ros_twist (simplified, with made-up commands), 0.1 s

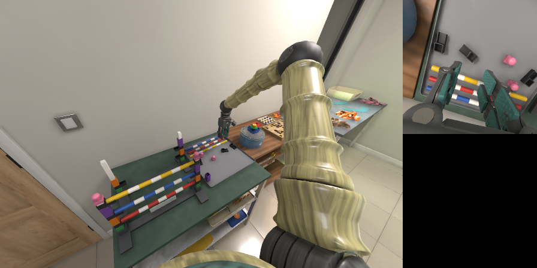R 755 -605 157, 0 1 -100, -11 99 1, 41. Base. Camera 126 -46 744, 71 -42 -57, -51 -86 0

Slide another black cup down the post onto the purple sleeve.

twist: {linear: {x: -0.011, y: -0.192, z: -0.127}, angular: {x: 0.00, y: 0.00, z: 0.00}}
gripper: {position: 0.041}
cmd_vel: {linear: {x: 0.000, y: 0.000}, angular: {z: 0.00}}
